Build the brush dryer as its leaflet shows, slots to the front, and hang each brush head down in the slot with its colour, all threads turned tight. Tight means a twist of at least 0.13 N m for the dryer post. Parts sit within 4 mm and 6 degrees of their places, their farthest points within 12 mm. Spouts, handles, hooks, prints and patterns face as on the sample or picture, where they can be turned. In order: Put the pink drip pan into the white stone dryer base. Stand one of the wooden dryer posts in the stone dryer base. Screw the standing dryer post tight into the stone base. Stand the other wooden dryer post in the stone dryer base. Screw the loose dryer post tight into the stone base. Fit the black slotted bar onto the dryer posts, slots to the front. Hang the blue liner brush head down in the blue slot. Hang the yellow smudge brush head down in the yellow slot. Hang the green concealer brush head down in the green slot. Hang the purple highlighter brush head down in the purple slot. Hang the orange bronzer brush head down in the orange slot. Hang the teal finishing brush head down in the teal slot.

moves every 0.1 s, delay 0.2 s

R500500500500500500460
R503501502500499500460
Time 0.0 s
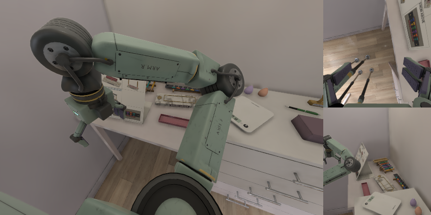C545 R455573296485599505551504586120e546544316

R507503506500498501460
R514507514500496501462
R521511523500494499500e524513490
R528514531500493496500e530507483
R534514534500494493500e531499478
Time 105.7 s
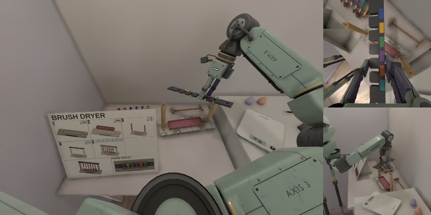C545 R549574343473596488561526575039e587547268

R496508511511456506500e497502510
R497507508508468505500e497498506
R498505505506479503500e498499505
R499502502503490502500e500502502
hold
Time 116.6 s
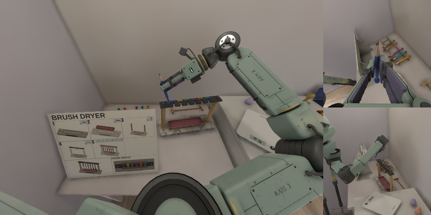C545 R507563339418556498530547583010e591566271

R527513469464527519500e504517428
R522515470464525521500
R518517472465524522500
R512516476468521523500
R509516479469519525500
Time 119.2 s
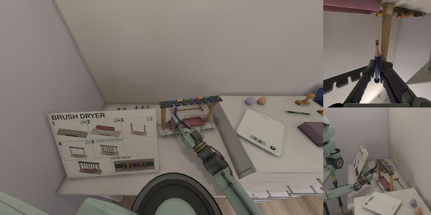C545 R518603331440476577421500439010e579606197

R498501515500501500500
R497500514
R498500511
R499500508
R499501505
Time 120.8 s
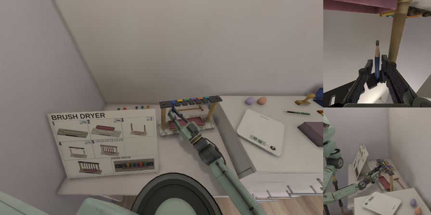C545 R516604340441476577421500439022e582612207

R513500482502500496500
R516498478505500491500
R516491476511499479500
R513484477517498468500
R510481478521496461500
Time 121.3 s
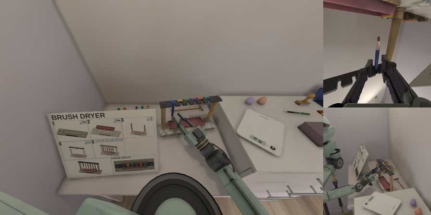C545 R522603332439478576421511440022e580606199

R507481480523494458500
R504483483524491458500
R501485486523489461500
R500485490524487461500
R500485493524485462500
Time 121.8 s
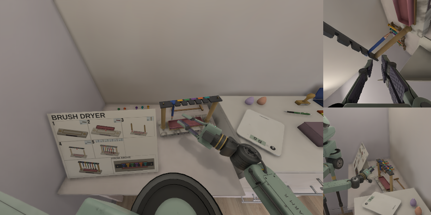C545 R527594321423501564461579452022e581585192

R499485498525483464500
R498485501526481466500
R498483505527479466500
R498482509527478468500
R496480513529476469500e516489539
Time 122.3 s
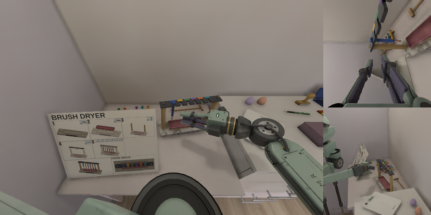C545 R526586319417532547533594495022e585574199

R495478517530474471500e515488544
R492476521532472472500
R490475524533471473500
R486476528533469475500
R483478532533468477500
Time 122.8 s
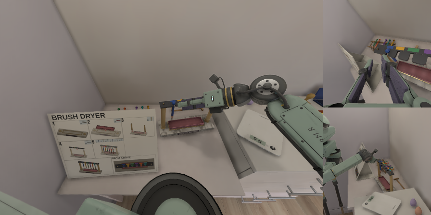C545 R523574328423555533561548562022e593568222

R477483536533466478500e498491568
R473489539533464479500e493492568
R468499539530464481500
R465508538527464482500
R464519534522466482500
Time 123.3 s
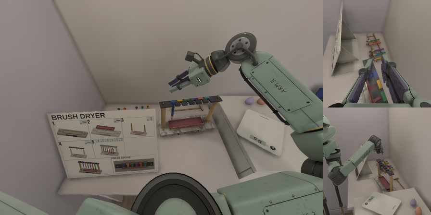C545 R512565346431568524514479597022e594564256

R464526530518468483500
R465533525515470484500
R467538521513472484500
R469543517511472483500
R472546513509472482500
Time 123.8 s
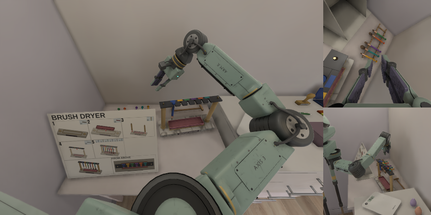C545 R493577362443582512449454573022e582563289

R476548510507471481500
R479551507507470479500e468496531
R486552504506470478500e469496527
R490553502505469477500e469498525
R496549501503473480500
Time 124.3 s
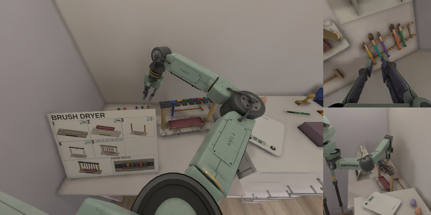C545 R480602368472596501408473526022e566563308

R499545500502478483500
R501533500501487490500
R500520500
R500509500
hold
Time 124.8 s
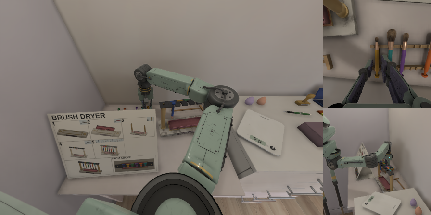C545 R479625369500600499401500488022e553565318

hold
hold
R500503500
R500506500
R501511499
R500514499
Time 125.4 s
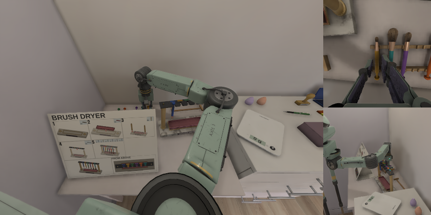C545 R479627369500600499401500489022e553566318

R500513500
R500509500
R500504500
R500502500
hold
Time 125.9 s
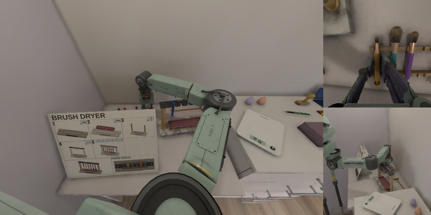C545 R479633368500600499401500489022e554569319

R500500500500500500484
R500500500
hold
hold
hold
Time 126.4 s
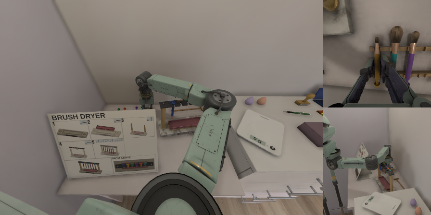C545 R479633369500600499401500489015e554569319

hold
hold
hold
hold
hold
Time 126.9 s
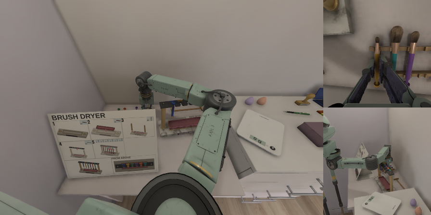C545 R479633369500600499401500489010e554569319

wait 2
R500494500
R500487500
R500479500
R500473500500502501500
R501466498499510506500
R502461497497520512500
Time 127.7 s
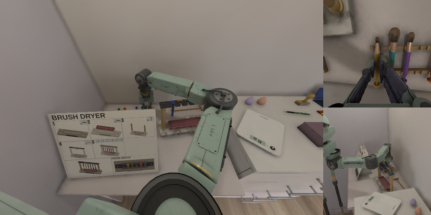C545 R479628369500600499401500489010e554567318

R504455495494530516500
R506450493491536519500
R509448491490538520500
R512450490488537519500
R515450487486537518500
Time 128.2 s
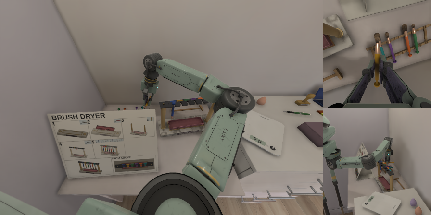C545 R480606366477597497407479530010e563562311

R518452485484536516500
R521454482482536515500
R523456479480537515500e526490460
R525460476477538515500e526489454
R528464473474538515500e524489450
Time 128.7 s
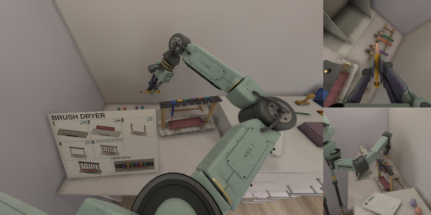C545 R489580359447585500456472586010e577559295

R530471471471538515500e522491446
R531477469468538515500e519492442
R531484467466538515500e516494438
R531491467465536515500e511493435
R530499467465535515500e506495434
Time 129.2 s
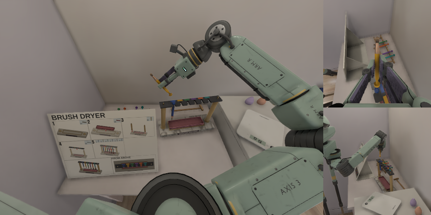C545 R503562345428569508526516595010e589553267

R529504468464535516500e501497433
R528509469464534517500e497500433
R526513472465531518500e492500438
R523517475466530520500e488501441
R521520477467530522500e484502443
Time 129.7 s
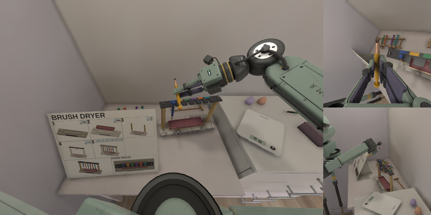C545 R519562328419555519558574534010e592551232

R519524481468529523500e482502448
R516526485470528524500e480501454
R512528491471526526500e482502463
R510530496472526528500
R506531504474525529500
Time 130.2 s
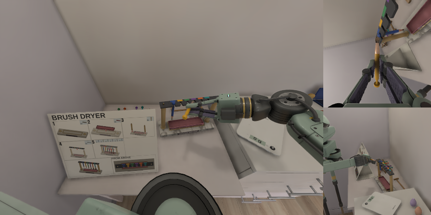C545 R530573316415536538519589459010e583553203

R502532510475524530500
R498533517477522531500
R495533523478521533500
R491530526480518532500
R489527527482516530500
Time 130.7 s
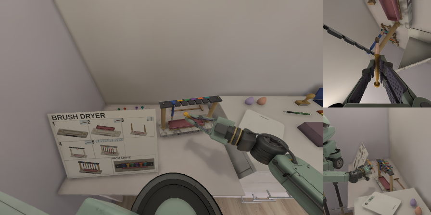C545 R532590319424513563451552430010e579560193

R490519521487511521500
R493512514492507513500
R497505506496504506500
hold
hold
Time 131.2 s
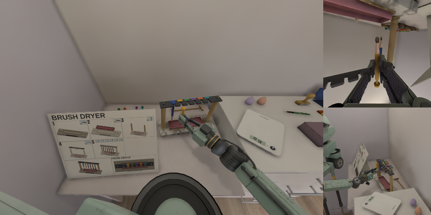C545 R527602331438500578422503438010e584578198

hold
hold
R499500504
R498500508
R498500512
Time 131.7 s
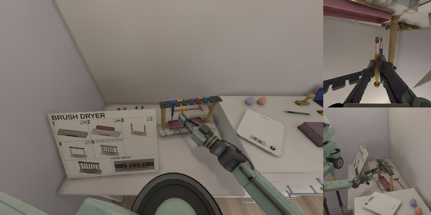C545 R527602331439501579421500439010e584578197

R498500515
R498500515
R497500514
R498500511
R499500508
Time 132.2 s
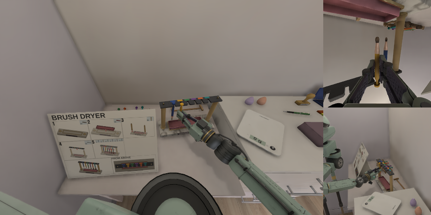C545 R526602338439501579421500439010e588581204

R500501505
hold
R499501500
R499501499500500500512
hold
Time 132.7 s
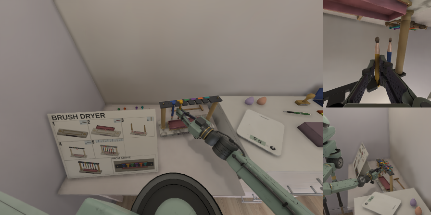C545 R526602341439501579421501439010e589583208

R500501500
hold
hold
hold
R504500495
R509499489
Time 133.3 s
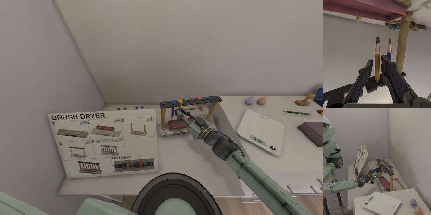C545 R525603341439501579421501439022e589584208

R514496482502499498500
R517490477504498495500
R518478474510495486500
R514467474516491477500
R508462473520486469500
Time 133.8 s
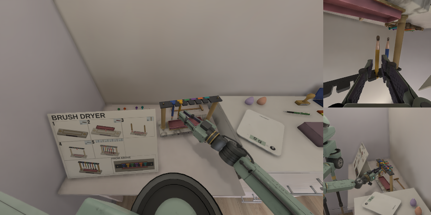C545 R531601334438500579421505438022e586577200

R500464473522483465500
R493470477523480464500
R488476482523478465500
R485482489523476466500e506485515
R483486493525475467500e509487521
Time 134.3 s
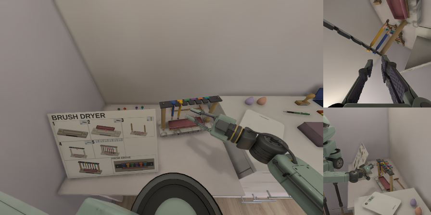C545 R533584321424514563457562434022e579560193

R482488498526474469500
R481489503528473470500
R480491508530472472500
R479492512532471474500
R477493517533470476500
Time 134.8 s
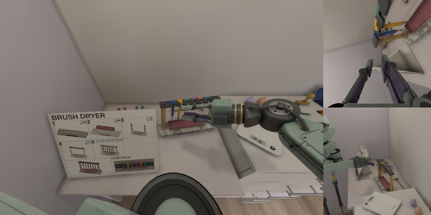C545 R525576318417540538529590469022e584554204

R474492521535469477500e515502553
R470494525536468480500e511501558
R466495528537467481500e508504563
R461498530537466483500e504507568
R458501531536466485500e498507569
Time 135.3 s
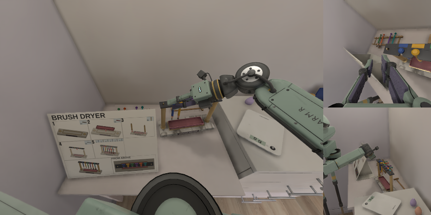C545 R511572327422558523561563549022e593555231

R455504530534467487500e493506566
R454508527531469489500
R453512525529470490500
R451515523528471490500
R452519520525473490500
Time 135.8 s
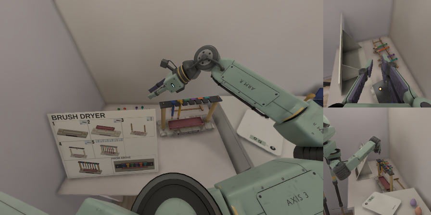C545 R489573343427567516521501598022e590558267

R454522517523473489500
R454526514523473488500
R455528512521474488500
R456532510521473488500
R458535509520474487500e461495536
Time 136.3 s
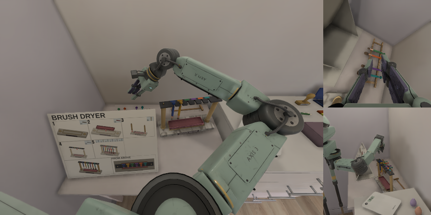C545 R464583353434575511466458584022e576560296

R462538507520474485500e460493532
R464540506520473483500e457492530
R468544506520471480500
R472546506520471478500
R479545506518474480500
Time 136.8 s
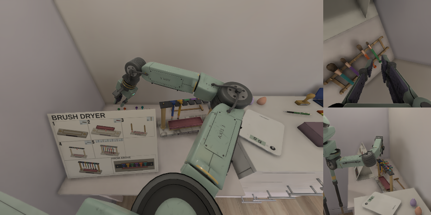C545 R442602357450586511422450537022e555558316

R485542506514479483500
R492532504508488489500
R496521502
R499510500
R500503500501500500500
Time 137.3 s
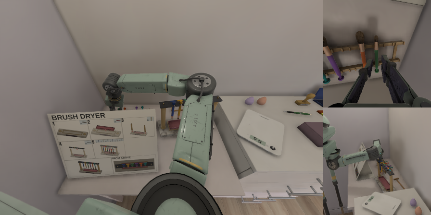C545 R431623360473594520404475489022e534557326

hold
hold
R500503500
R499506500
R497511500
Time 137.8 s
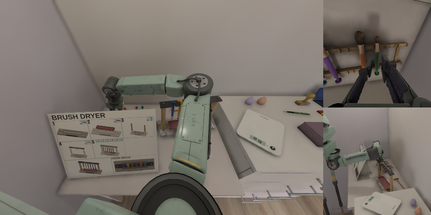C545 R430626360474594521404476488022e533557326

R496513500
R497512499
R499509500
R499505500
hold
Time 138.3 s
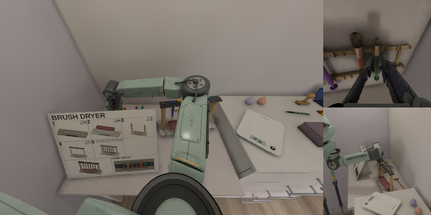C545 R429631360474594521404476488022e532560327

hold
R500500500499500500484
hold
R500501500
hold
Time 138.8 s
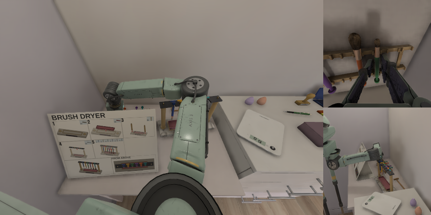C545 R429632360474594520404476488022e532561327

hold
hold
hold
hold
hold
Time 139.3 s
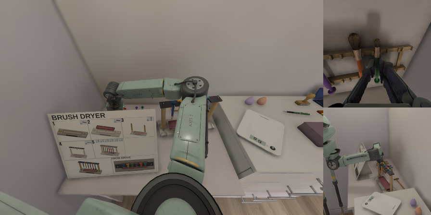C545 R429632360474594520404476488011e532561327

hold
R500494500
R500486500
R500476500500501501500
R501471500498503502500
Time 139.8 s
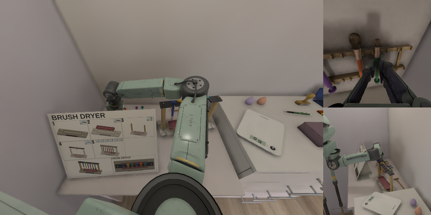C545 R429631360474594520404476488010e532560327

R503464502490509508500
R505460503482517514500
R509459503476523519500
R514456504473526521500
R520454504472527521500
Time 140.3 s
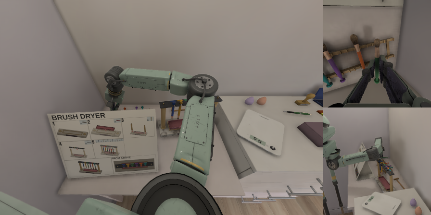C545 R430613361463592509408462510010e536558325

R525454503470527520500
R530456501470525519500
R535456501469525518500
R538460499470524517500
R541462497469523516500
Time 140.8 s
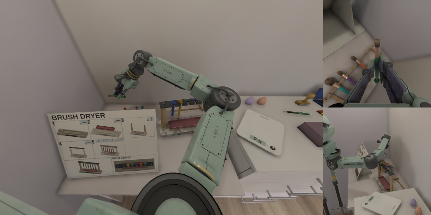C545 R443589362432573491444456570010e554566318

R543467494469521515500e535512470
R545469492468520514500e535509465
R546472488467518513500
R547476485467517513500
R548478483466516513500
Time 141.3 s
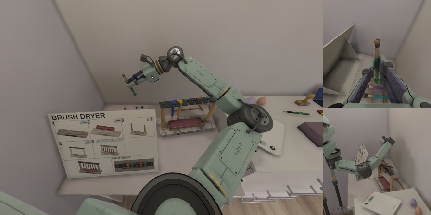C545 R465570359411545490487497599010e573571302

R547482479465514513500
R546486476464513514500e526512447
R546488473462513515500
R544491469461511516500
R544495467459510518500
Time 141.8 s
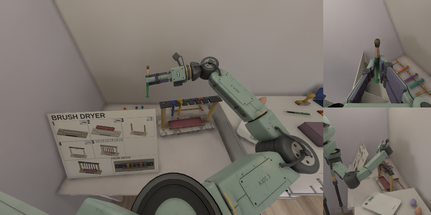C545 R490561349401516497507557582010e589580277

R541497465458508520500
R535498466459506521500e503512433
R531501467460504522500e498509432
R529503469460503524500
R525504472462502526500
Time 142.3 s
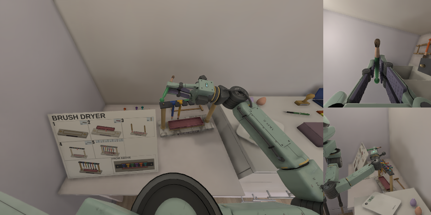C545 R512558331402485514487597520010e596587242

R522507476464502527500
R521511482466502529500e479510444
R520514488468502529500
R519521496469503529500
R519528503470504528500
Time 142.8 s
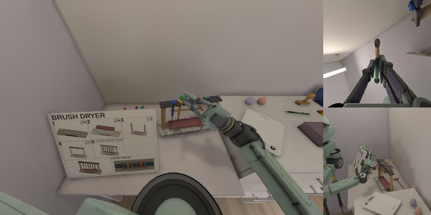C545 R524561319419455539442572461010e588594208

R517538512472506523500
R515547518473507519500
R512551521476507512500
R509551521479506505500e501495500
R506549520482505500500e507490506
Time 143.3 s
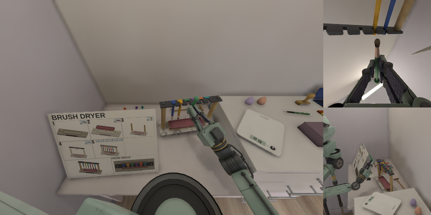C545 R533580323446453570417514446010e578599191

R504545518485504497500e508492508
R502533512489502497500e506495507
R502520507493501498500
R501510504496501498500
hold
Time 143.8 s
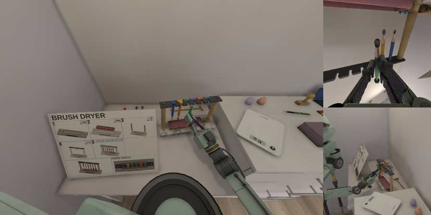C545 R536602332452474584413500450010e580597194

hold
hold
R499500503
R498500507
R498500512
R498500515
